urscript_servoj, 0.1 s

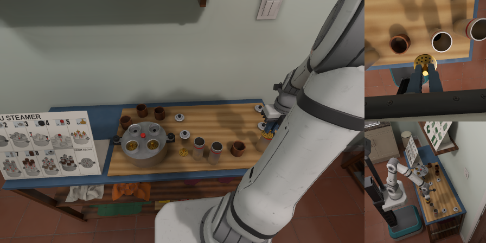R joints 37 12 125 -1 43 -34, 377 -245 211, -1 -1 -100, -5 -100 1, 10. Torso joints 506. Base. Camera 0 143 753, 64 -6 -77, -10 -100 0
servoj([0.6516, 0.2133, 2.1773, -0.0147, 0.7542, -0.5926])
rq_move(231)
set_torso([0.506])
set_base([0.000, 0.000, 0.0000])

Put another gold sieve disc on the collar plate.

servoj([0.5161, 0.1769, 2.2358, -0.0046, 0.7344, -0.4647])
rq_move(254)
